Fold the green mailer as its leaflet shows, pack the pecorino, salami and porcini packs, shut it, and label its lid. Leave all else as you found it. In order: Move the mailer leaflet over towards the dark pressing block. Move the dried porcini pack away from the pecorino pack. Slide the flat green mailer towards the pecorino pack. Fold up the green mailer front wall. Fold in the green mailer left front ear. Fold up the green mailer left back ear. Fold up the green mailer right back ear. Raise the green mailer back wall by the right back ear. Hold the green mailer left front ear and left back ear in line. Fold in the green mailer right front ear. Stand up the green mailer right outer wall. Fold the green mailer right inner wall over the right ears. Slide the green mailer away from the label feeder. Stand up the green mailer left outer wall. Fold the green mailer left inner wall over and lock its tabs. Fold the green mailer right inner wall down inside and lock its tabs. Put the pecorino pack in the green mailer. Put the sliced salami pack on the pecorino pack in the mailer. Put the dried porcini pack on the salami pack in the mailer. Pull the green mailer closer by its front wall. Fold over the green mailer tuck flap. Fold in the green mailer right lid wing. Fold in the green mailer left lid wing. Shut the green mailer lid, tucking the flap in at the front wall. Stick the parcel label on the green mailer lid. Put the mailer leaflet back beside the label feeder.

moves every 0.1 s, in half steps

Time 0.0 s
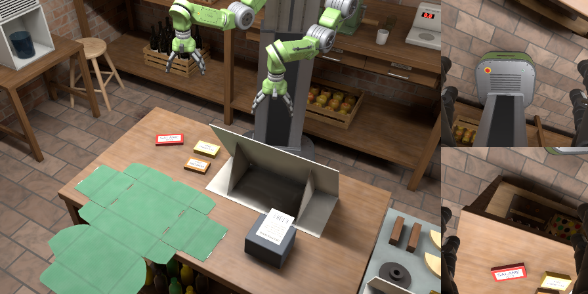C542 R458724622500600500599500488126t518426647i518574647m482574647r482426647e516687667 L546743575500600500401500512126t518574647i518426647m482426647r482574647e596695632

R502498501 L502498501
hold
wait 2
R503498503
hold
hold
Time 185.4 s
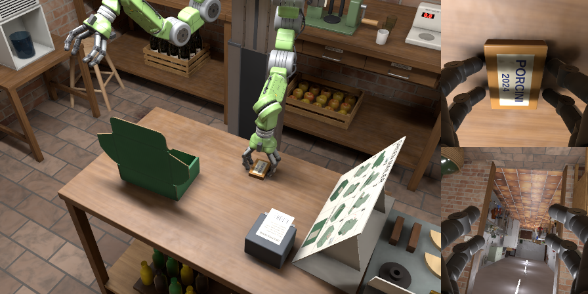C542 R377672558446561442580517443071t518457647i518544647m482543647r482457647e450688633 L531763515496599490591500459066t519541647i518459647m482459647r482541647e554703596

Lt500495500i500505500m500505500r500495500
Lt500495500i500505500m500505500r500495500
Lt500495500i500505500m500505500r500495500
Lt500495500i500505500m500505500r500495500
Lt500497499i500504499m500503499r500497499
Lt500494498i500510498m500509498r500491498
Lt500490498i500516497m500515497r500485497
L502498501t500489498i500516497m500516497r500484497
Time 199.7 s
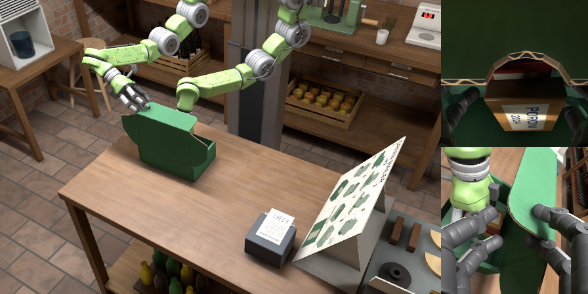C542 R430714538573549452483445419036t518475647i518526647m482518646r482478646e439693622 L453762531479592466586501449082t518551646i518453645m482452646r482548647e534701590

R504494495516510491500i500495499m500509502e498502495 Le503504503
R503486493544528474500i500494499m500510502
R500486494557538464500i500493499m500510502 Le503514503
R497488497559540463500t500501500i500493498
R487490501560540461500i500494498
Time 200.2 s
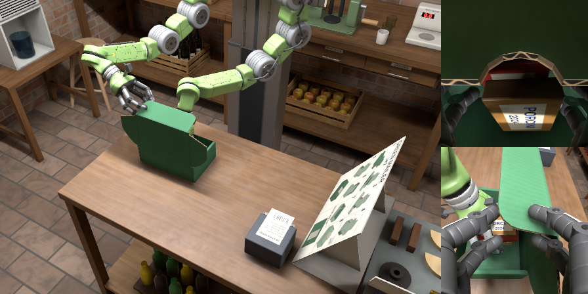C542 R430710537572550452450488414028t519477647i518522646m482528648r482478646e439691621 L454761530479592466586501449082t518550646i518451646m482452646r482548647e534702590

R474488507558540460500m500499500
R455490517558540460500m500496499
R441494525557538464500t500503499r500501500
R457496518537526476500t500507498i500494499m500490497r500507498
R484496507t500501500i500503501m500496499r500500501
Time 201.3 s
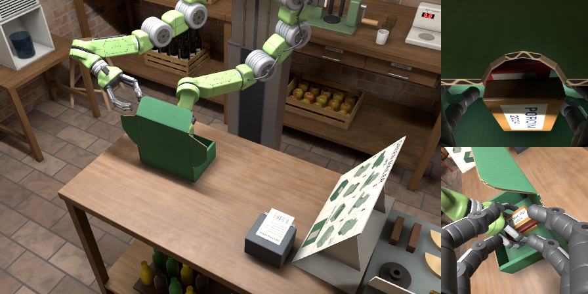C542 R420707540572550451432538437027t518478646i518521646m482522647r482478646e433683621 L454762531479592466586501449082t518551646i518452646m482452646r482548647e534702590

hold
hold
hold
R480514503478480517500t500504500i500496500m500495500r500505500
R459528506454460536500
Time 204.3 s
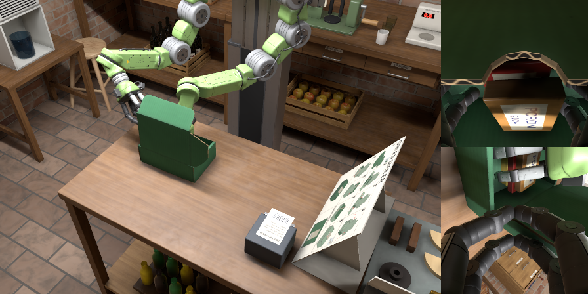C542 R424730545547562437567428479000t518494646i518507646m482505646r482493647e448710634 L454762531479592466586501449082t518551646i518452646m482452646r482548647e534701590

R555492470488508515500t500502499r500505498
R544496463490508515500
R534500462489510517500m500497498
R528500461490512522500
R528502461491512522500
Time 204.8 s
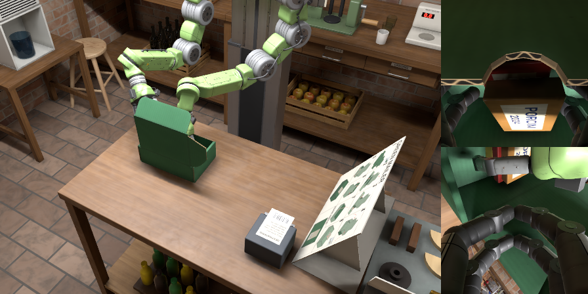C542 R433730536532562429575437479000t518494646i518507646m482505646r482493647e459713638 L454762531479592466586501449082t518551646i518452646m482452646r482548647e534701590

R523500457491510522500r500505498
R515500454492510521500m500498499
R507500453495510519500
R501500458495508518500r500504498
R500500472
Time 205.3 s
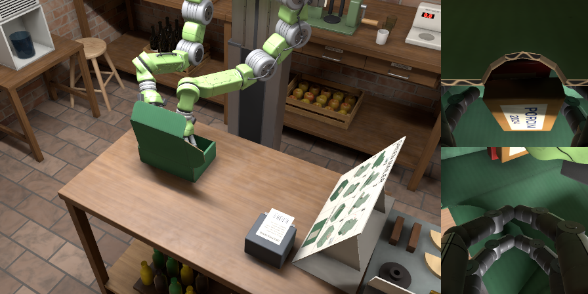C542 R436730524514562423584451476000t518494646i518507646m482506646r482493646e462714637 L454762531479592466586501449082t518550646i518452646m482452646r482548647e534701590

R500500489499502504500r500504498
R501500498
hold
hold
R488502542509490476500
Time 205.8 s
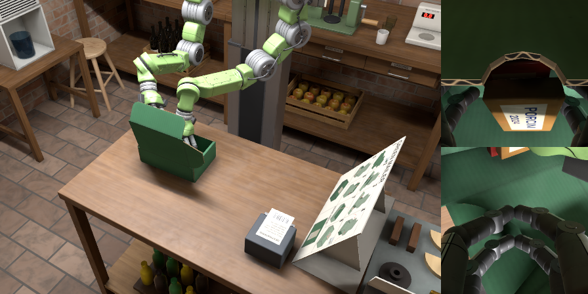C542 R436730524515562423583450476000t518494646i518507646m482506646r482493646e462714637 L454762531479592466586501449082t518550646i518452646m482452646r482548647e534701590

R476504585519478451500
R457504595526478439500
R442506583531486435500 L509520505
R442512568535510432500 L509476505
R451516554539536432500 L511424504
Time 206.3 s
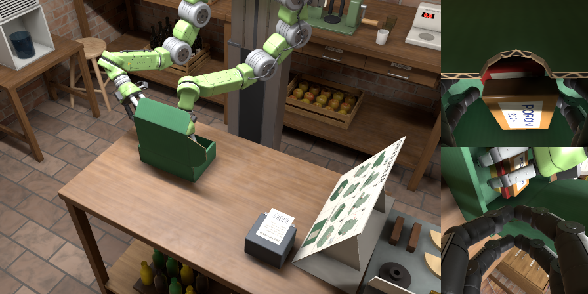C542 R425732546553558439545419462000t518494646i518507646m482506646r482493646e449710634 L454758531480592467586500448082t519550646i518451646m482452646r482548647e534701590

R467522541545544434500 L525382503504502506500i500499500m500498500r500502500
R480526531550540436500 L553384508512502513500i500499500
R487530517557534436500 L582408499520504521500t500501500
R490534505561528436500 L603434482527506525500
R493538497562524434500 L610460454530506527500
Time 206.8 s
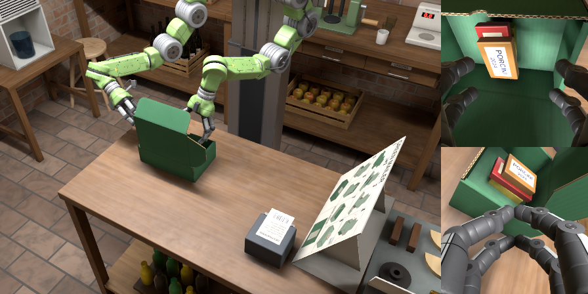C542 R420739551568551448481444420000t518494646i518507646m482506646r482493646e440705631 L472734530463591482582523447084t519550646i518451646m482450646r482550647e546696594

R495542496562524434500m500497499 L606478430530506527500
R495542496562522434500 L604486418529506526500
R497540497560522439500r500503499 L604486418529504526500
R500524500538514463500 L601486421527504525500
Rr500503498 L596488430525504525500
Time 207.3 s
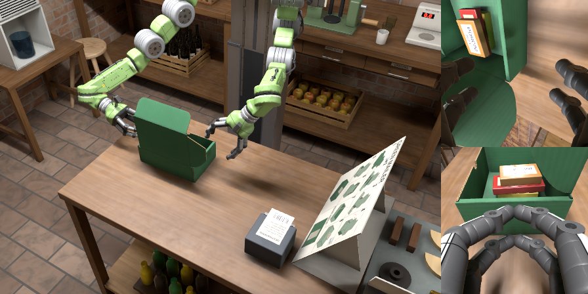C542 R418748550582537456452501412000t518494646i518507646m482506646r482493646e425694620 L499730509441581508570555454084t519550646i518451646m482450646r482550647e550692582

L561492457516502515500
L525496486
hold
R500498504500500500500 L499498504498500499500
L497498503
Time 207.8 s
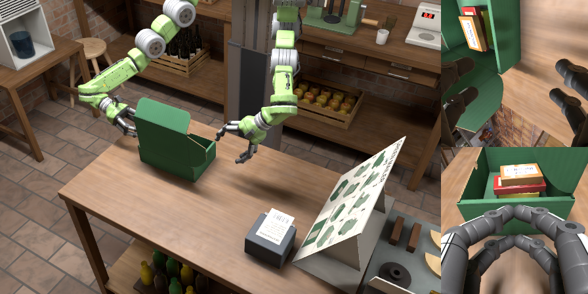C542 R419748551582537456452500412000t518494646i518507646m482506646r482493646e425694620 L504729506438577512567560456084t519550646i518451646m482450646r482550647e552689575

hold
hold
hold
hold
R502496505
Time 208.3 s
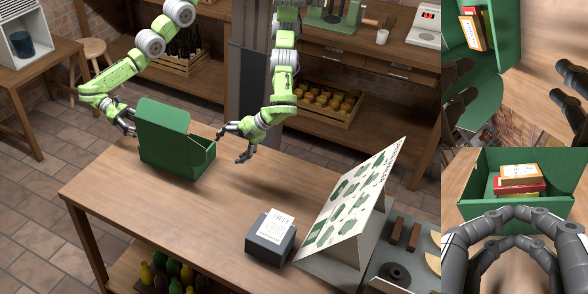C542 R419748550582537456452500412000t518494646i518507646m482506646r482493646e425694621 L504729506438577512567560456084t519550646i518451646m482450646r482550647e552689575

hold
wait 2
Rt500501499i500497499m500498499r500503499
Rt500488504i500512504m500512504r500488504
Rt500455506i500537507m500545507r500460507
Rt500427495i500571498m500581494r500422495
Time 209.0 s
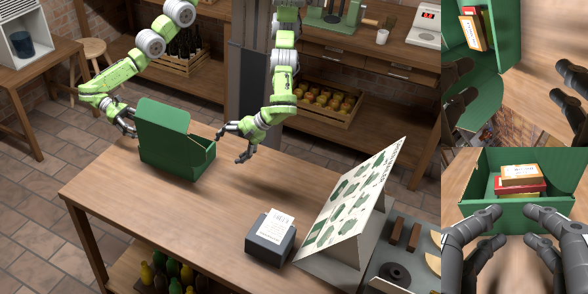C542 R419748551582537456452500412042t518468652i518526652m482529653r482472652e426695621 L504729506438577512567560456084t519550646i518451646m482450646r482550647e552689575

Rt500419478i500579485m500579484r500424487
Rm500558476r500440477
Ri500532484r500469481
Rt500491493i500517487m500514489r500484488
hold
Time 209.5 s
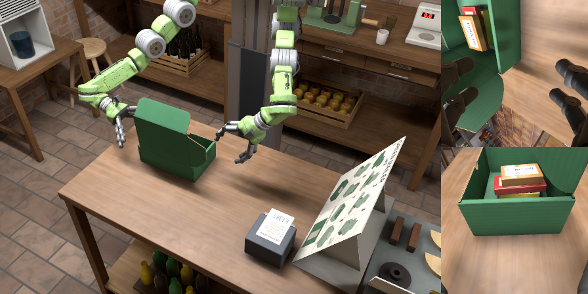C542 R419748551582537456452500412126t518400630i518598633m482602630r482398630e426695621 L504729506438577512567560456084t519550646i518451646m482450646r482550647e552689575

Ri500506494
Rt500500498i500507494m500501499
Rm500499500
R504500500t500501500i500502498m500498501r500502501 L500496494502500501500t500496500i500503500m500503500r500497500
R521512491t500504502i500496502m500495503r500506504 L496488454508502507500t500494500i500505500m500505500r500495500
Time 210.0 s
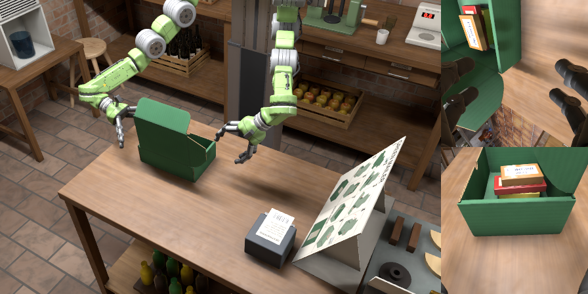C542 R420748550581537456452500412126t518399627i518602630m482599632r482398629e426695621 L503729504437577513566561457081t519549646i518451646m482451646r482549647e552689574

R535524481t500501500i500499500m500502498r500501500 L494478410517504513500i500505500m500505500
R541528477t500503502i500498501m500500499r500503502 L486480396518504515500i500505500m500505500r500495500
R539524476t500499499i500504495m500505494r500498498 L478486406516504515500i500505500m500505500r500495500
R539520483t500499500i500505495 L467494423514504514500t500499500i500505500m500505500r500495500
R538516485i500506494 L440508451513502511500t500496500i500505500m500505500r500495500
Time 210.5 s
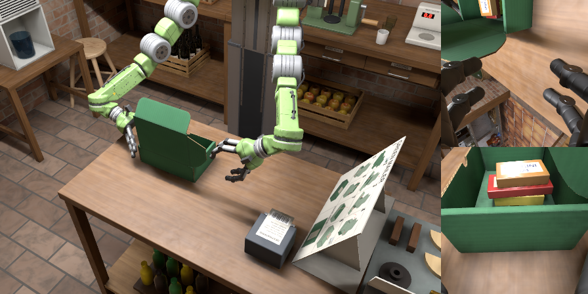C542 R430755544582537456452501412126t518400628i518596635m482596634r482400630e430698619 L497726480429564528555576465069t519544646i518459646m482458646r482542647e550676543

R535512486m500505495 L416524485510500508500t500495500i500505500m500505500r500495500
R522506493i500505495 L409534519t500495500i500505500m500505500r500495500
R510502502500498500500i500503495 L423536539499500502500t500495500i500505500m500505500r500495500
Ri500503494 L455524534t500495500i500505500m500505500r500495500
Ri500503493 Lt500495500i500505500m500505500r500495500
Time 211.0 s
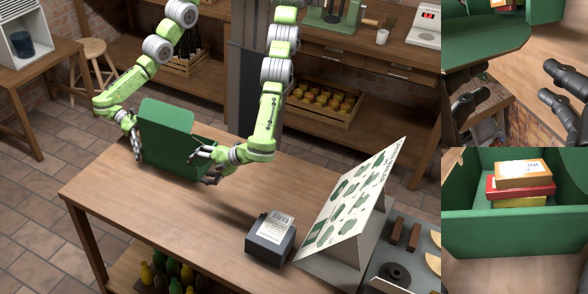C542 R433756543582537456452500412126t518400628i518599632m482597634r482399629e433699618 L479733485427561530552578467055t519536646i518465646m482465646r482535647e541678539

Ri500504492 Lt500495500i500505500m500505500r500495500
Ri500506490 Lt500495500i500505500m500505500r500495500
Ri500507487 Lt500495500i500505500m500505500r500495500
Ri500509486 Lt500495500i500505500m500505500r500495500
Ri500503495 L500496504t500496500i500505500m500505500r500495500
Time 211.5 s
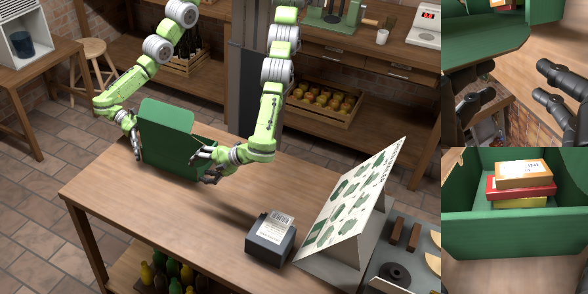C542 R433756543582537456453500412126t518400628i518606626m482597634r482399629e433699618 L479733484427561530552579467041t519529646i518472646m482472647r482528647e542678540

R499498504i500498501 Lt500495500i500505500m500505500r500495500
Ri500495503 Lt500496500i500505500m500505500r500495500
Ri500497501 Lt500496500i500505500m500505500r500495500
Lt500496500i500505500m500505500r500495500
Ri500502497 Lt500496500i500505500m500505500r500495500
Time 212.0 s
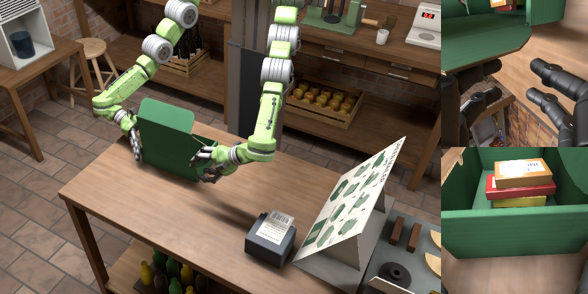C542 R433756543582537456453500412126t518400628i518599632m482597634r482399629e433699618 L479733485427561530552579467027t519523646i518479646m482479647r482521647e542678540

Ri500502495 Lt500496500i500505500m500505500r500495500
Ri500503494 Lt500496500i500505500m500505500r500495500
Ri500503493 Lt500496500i500505500m500505500r500495500
Ri500504492m500505495r500501501 Lt500496500i500505500m500505500r500495500
Rt500504503i500498499m500500498r500506503 Lt500496500i500505500m500505500r500495500
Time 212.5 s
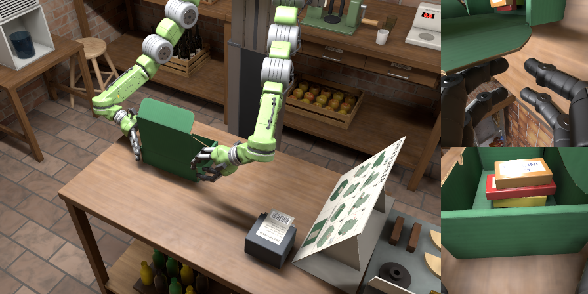C542 R433756543582537456453500412126t518400628i518600631m482597634r482399630e433699618 L479733485427561530552579467014t519517646i518486647m482486647r482514647e542678540

Ri500497500 Lt500496500i500505500m500505500r500495500
Rt500504503i500496501r500505503 Lt500496500i500505500m500505500r500495500
Rt500506505i500498500r500505503 Lt500496500i500505500m500505500r500494500
Ri500495503m500497501r500505504 Lt500496500i500505500m500505500r500494500
Rt500505504i500494503m500496502 Lt500496500i500505500m500505500r500495500
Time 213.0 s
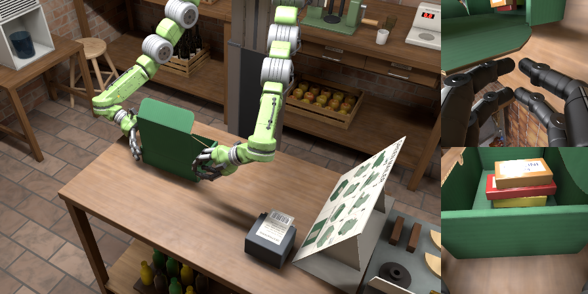C542 R433757543582537456453500412126t518408634i518594634m482595633r482409636e433699618 L479733485427561530552579467001t519511646i518493647m482492647r482507647e542678540

Rt500505504i500495504m500495503r500504503 Lt500496501m500504500
Rt500505504i500495503m500495503r500507505 Lt500496500
Ri500495504m500496503r500507504 Lt500495500
Rt500504503i500499500m500495503r500507504 Lt500495498i500508497m500509496r500491496
Rt500500499m500495504r500506504 Lt500495498i500509496m500510496r500490496
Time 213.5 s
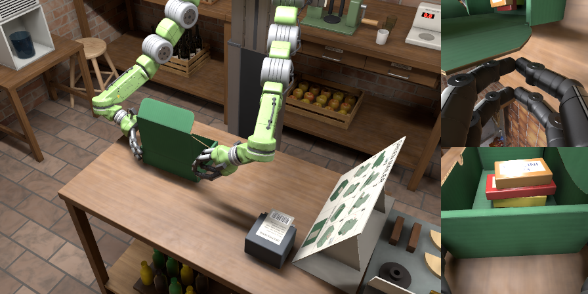C542 R433756543582537456453500412126t518413638i518591636m482588637r482416641e433699618 L479733485427561530552579467000t519507647i518495647m482494647r482506648e542678540

Rt500499499m500495504r500500501 Lt500497498i500507497m500507497r500492497
Rt500499499m500495503r500500499 Lt500496498m500507497
Rt500507504i500490506m500490505r500511505
Rt500518508i500474511m500474509r500530509
Rt500529510i500458513m500457510r500547510 Lt500497498r500493497
Rt500527509i500456512m500453510r500549509 Lm500506497
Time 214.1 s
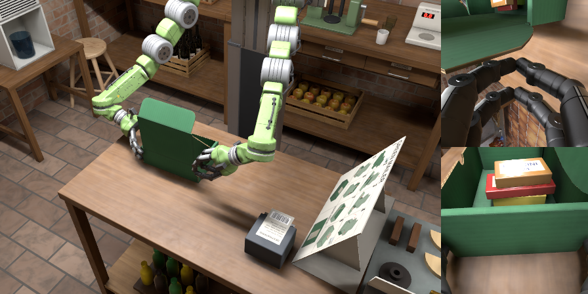C542 R433756543582537456452501412126t518420641i518587638m482580642r482420643e433699618 L479733485427561530552579467000t519507647i518495647m482494647r482506648e542678540

R504498501i500455511m500459508r500547508
Rt500528506i500457506m500465503r500541499 L509498514r500494497
Rt500525502i500466502m500473499r500530494 L522498532497498501500i500505498
Rt500527497i500464493m500469490r500533487 L524498537m500506497
Rt500533487i500464483m500470482r500531482 L515498523497498501500
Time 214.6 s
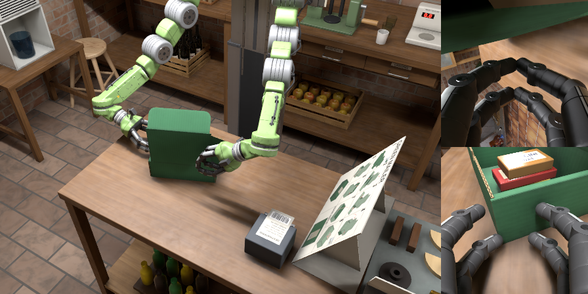C542 R433757543582537456452501412045t518465650i518526650m482519649r482482646e433699618 L482733489426562528553578467000t519508646i518495647m482494647r482506647e544682547

Rt500526488i500473484m500479485r500523486
Rt500520491m500488492r500513493 Lm500505497r500495497
Rt500519494i500488496m500483494r500517495
Rt500507501i500501504m500492500r500509501 L508500514497498501500t500497498
R500500500t500500503i500508507m500498502r500501504 L526500549490496503500i500504498m500505498e520552570
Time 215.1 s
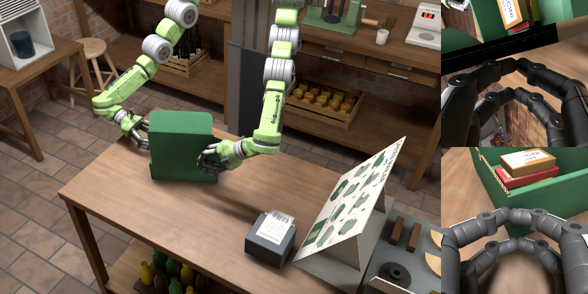C542 R433756543582537456453500412000t518491641i518502637m482508641r482497639e432699618 L483733490426561527552578466000t519508646i518495647m482494646r482506647e545684549

Rt500490505i500514509m500509505r500488507e494492493 L542498580485494505500e531580608
Ri500508507m500502503r500494505 L532494585483492504500t500497499e527568613
R501496503m500501503r500497504 L510490575483492504500
Ri500504501 L484490563483492504500t500497499r500496498
Rm500496500r500504500 L471490547483494504500
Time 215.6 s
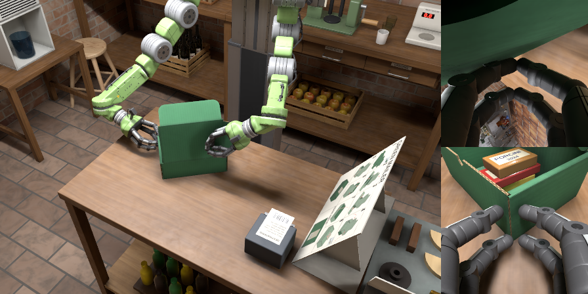C542 R433756543582537456453500412015t518481647i518513646m482511646r482491647e432697617 L487731509422562511553574458000t519508646i518496646m482494646r482506646e550699577

Ri500503500m500495500r500505500 L480494524m500504498
Li500503498
Rm500496500r500499500
R504498501t500506498i500493498m500493497r500508496 L501500503t500498499
Rt500508497i500490496m500491495r500511494
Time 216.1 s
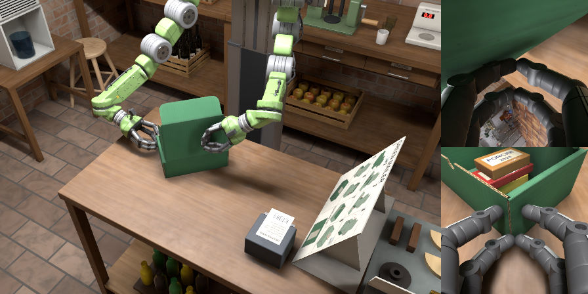C542 R433757542582537456453501412017t518482646i518515646m482507647r482493647e432698617 L485730511422562508553573456000t519508646i518495646m482494646r482506646e551700582

Rt500506498i500492497m500493496r500510496
L488496510494498500500
R503496503 L463492524485492501500
L448492529480488501500r500496498
L448494523478488500500
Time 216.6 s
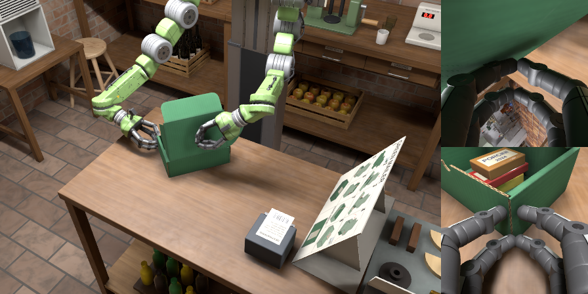C542 R433757543582537456453501412009t518485645i518510644m482507646r482495646e432698617 L478730514422562499555569452000t519509646i518496646m482494646r482506646e551702588

L451496511477488500500
R502498501 L451500505475488497500i500502499
L453502499474488496500
L455500494476488495500
L459498490478490496500
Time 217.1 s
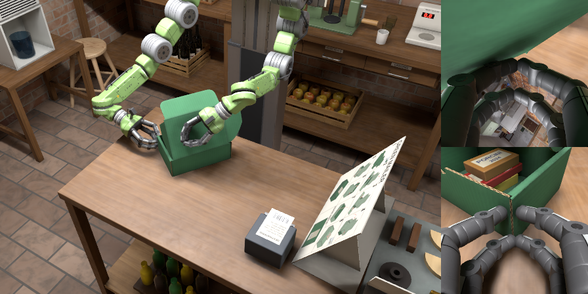C542 R433756543582537456453500412008t518485645i518509644m482507646r482495646e432698617 L466729514425562478562556445000t519509646i518496646m482494646r482506646e550704594

L460496482481490495500
L470498484486492497500
L486500492m500503498r500497498
hold
hold
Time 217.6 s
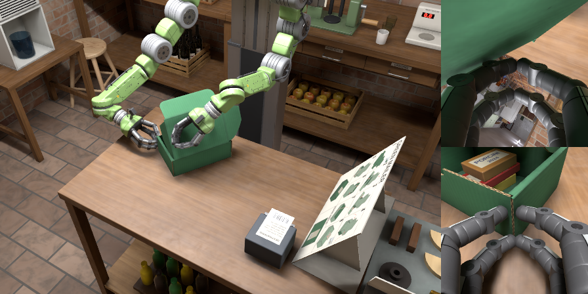C542 R433756543582537456453500412007t518486645i518509644m482507646r482495646e432698617 L459729511427562470566549443000t519509646i518495646m482494646r482507646e548705592

R493494506 L519492467
R482488512t500499500i500501500m500499498r500502498 L539484433500498500500
R475472516t500494501i500509502m500509500r500491500 L552480419513506499500
R474456518498498506500t500490502i500514503m500515501r500483500 L559480424528514500500
R487442512489492528500i500513503m500515502r500483501 L564478428539520500500
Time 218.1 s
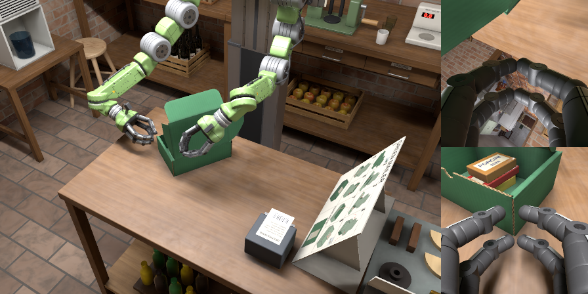C542 R428751546581538456453499412017t518482646i518515645m482513646r482489646e431697620 L469726496426564480563555445000t519509646i518495646m482494645r482507646e545700579

R504436506482484551500m500510501 L569480432546524498500
R521438506481478559500 L569480437546524498500
R529442507483476560500 L566480440543522499500
R536454507485474554500 L556484449537520497500
R538466508490474548500 L544486459529516496500
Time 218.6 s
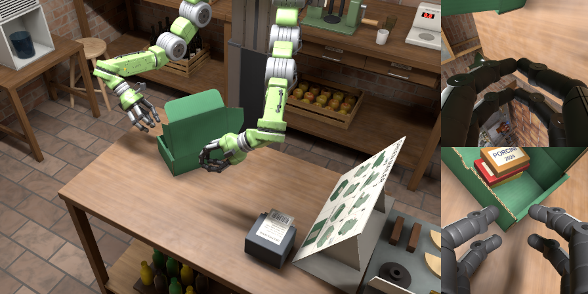C542 R432737547561569461479467408030t518477647i518523647m482523647r482477647e446701628 L486722481426564522553574459000t519509646i518495646m482494645r482507646e545679543

R539474509494474545500 L534488466524512499500
R547484512494468549500 L521488480515508499500
R554496515496460554500 L508490495
R548518514499456558500 Le499504502
R535534509503458555500
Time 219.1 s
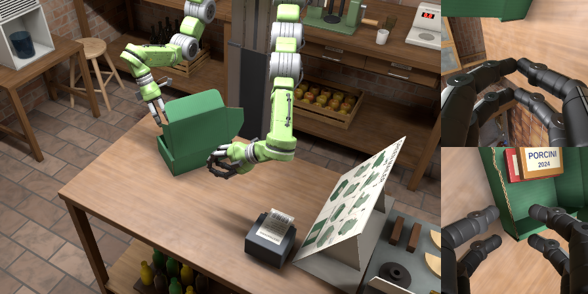C542 R443736550532591472526463411030t518477647i518523647m482523647r482477647e459705632 L491720476428561534550579465000t519509646i518495646m482494645r482507646e546668530

R518530505503472536500
R506512502
Lt500497499
Li500503499
hold
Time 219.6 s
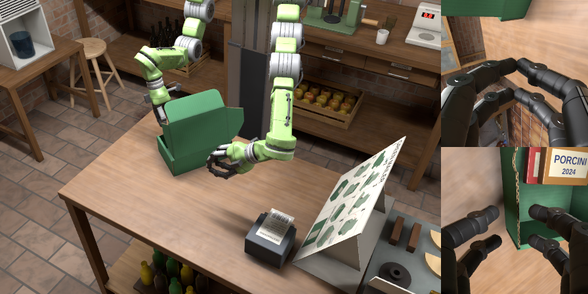C542 R445740550520595477542470414030t518477647i518523647m482523647r482477647e461706632 L491720476429561534551579465000t519508646i518495646m482494645r482507646e546668530

hold
L502496507i500504498
R500502504
R499502504
hold
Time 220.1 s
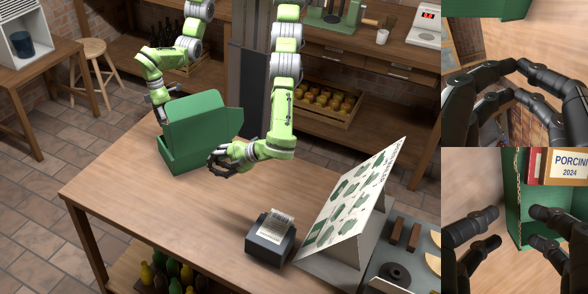C542 R445740551521595477542470414030t518477647i518523647m482523647r482477647e461707632 L491720476429561534551579465000t519508646i518495646m482494645r482507646e546668531

R499498502
hold
R502508501
R504532495
R506548490
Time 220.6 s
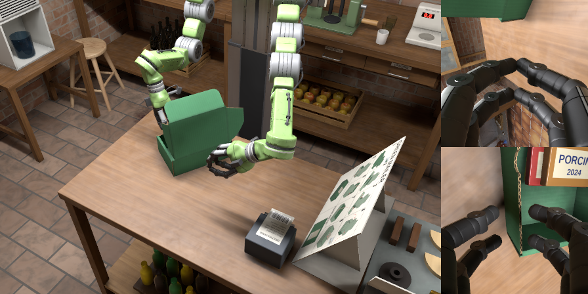C542 R446745550521595477542470414030t518477647i518523647m482523647r482477647e462707632 L491720476429561534551579465000t519508646i518495646m482494645r482507646e546668531

R506550490
R505538493
R501518498 Lr500496499
R499504502
hold
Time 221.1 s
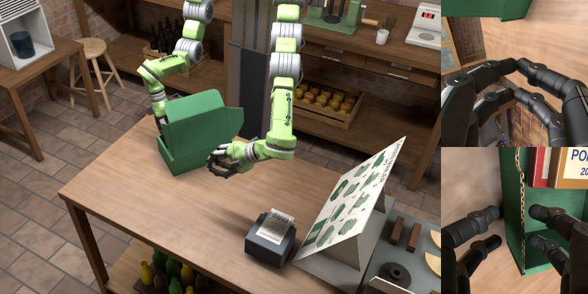C542 R446752548521595477542470414030t518477647i518523647m482523647r482477647e462709632 L491720476429561534551579465000t519508646i518495646m482493645r482506646e546668531

Lt500498499i500503499
Rt500505500i500494500m500495500r500505500
hold
Rt500505500i500494500m500495500r500505500
Rt500505500i500494500m500495500r500506500
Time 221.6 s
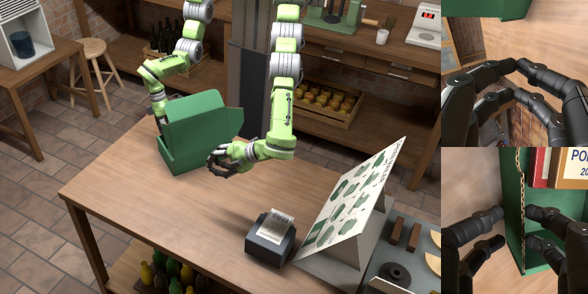C542 R446752548521595477542470414019t518482647i518517647m482518647r482482647e462709632 L491720476429561534551579465000t519508646i518495646m482493645r482506646e546668531

Rt500505500i500494500m500495500r500505500
Rt500505500i500494500m500495500r500505500
Rt500505500i500494500m500495500r500506500
Rt500505500i500494500m500495500r500506500
Rt500505500i500498499m500495500r500506500
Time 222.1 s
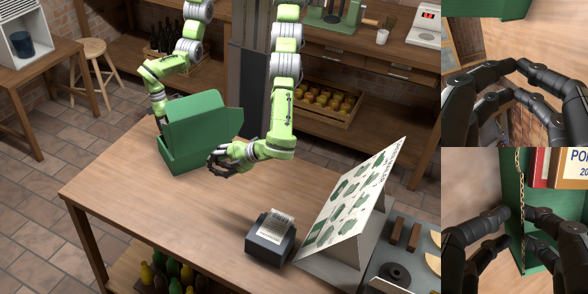C542 R446752548521595477542470414006t518489647i518511648m482512647r482489647e462709632 L491720476429561534551579465000t519508646i518495646m482493645r482506646e546668531

Rt500505500i500499499m500495500r500506500
Rt500505500m500494500r500506500
Rt500506497i500487495m500490495r500510495
Rt500516490i500471484m500474484r500525484
Rt500525482i500458471m500461471r500537471
R500498504500504500500t500527481i500458469m500461470r500539470
